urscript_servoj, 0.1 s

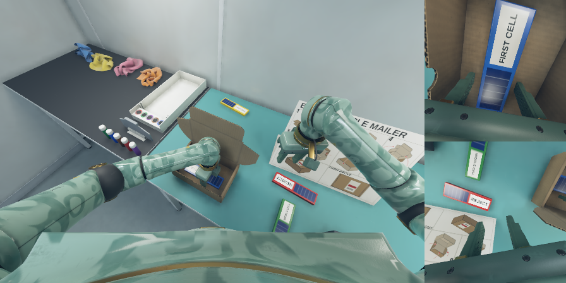R joints 27 43 -33 125 115 -148 112, 349 -247 208, 2 0 -100, 0 100 0, 40. L joints 42 10 -78 80 73 -99 -22, 365 15 21, -1 0 -100, 87 -50 -1, 72. Torso joints 490. Base. Head 0 55. Camera 98 0 667, 57 0 -82, 0 -100 0
servoj([0.4792, 0.7519, -0.5757, 2.1810, 1.9991, -2.5909, 1.9519]) # right
rq_move(162) # right
servoj([0.7397, 0.1785, -1.3585, 1.3933, 1.2732, -1.7355, -0.3828]) # left
rq_move(89) # left
set_torso([0.490])
set_base([0.000, 0.000, 0.0000])
set_head([0.0013, 0.9601])

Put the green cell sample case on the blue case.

servoj([0.3103, 0.8580, -0.5771, 2.3075, 1.7981, -2.3815, 2.0095]) # right
rq_move(121) # right
servoj([0.8048, 0.2447, -1.3389, 1.6045, 1.4320, -1.9282, -0.2072]) # left
rq_move(82) # left
set_base([0.000, 0.000, 0.0002])
set_head([0.0026, 0.9593])
